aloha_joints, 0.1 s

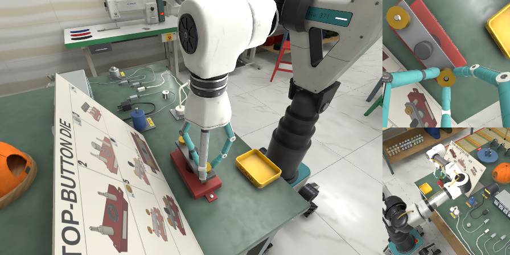R joints 112 14 -99 104 102 -82 -21, 546 83 85, 0 0 -100, -33 94 0, 24, tips 0 -18 199, 16 9 199, -17 9 199. Torso joints 246. Base. Camera 712 309 444, -38 -65 -65, -85 52 -2
[1.961, 0.243, -1.730, 1.814, 1.784, -1.422, -0.372, 0.14, 0.000, -0.018, 0.199, 0.016, 0.009, 0.199, -0.017, 0.009, 0.199, 0.246, 0.000, 0.000, 0.000]

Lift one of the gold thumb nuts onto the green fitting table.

[1.929, 0.248, -1.691, 1.814, 1.762, -1.459, -1.003, 0.05, 0.000, -0.002, 0.194, -0.004, -0.002, 0.191, 0.005, -0.004, 0.190, 0.246, 0.000, 0.000, 0.000]
